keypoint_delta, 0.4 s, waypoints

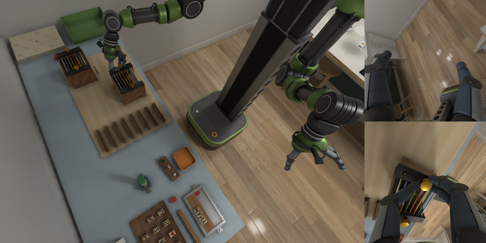R -257 765 656, 7 99 13, 44 -15 89, 16, tips 0 -18 145, 12 15 146, -12 16 146. L 494 568 116, 52 71 -46, -81 59 0, 126, tips 0 75 145, 12 -74 147, -12 -74 147. Base. Camera 917, 9 91 41, 100 -9 0

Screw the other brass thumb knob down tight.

R496500505494500496524499484t500498500i500502500m500502500 L500500500 B500500500
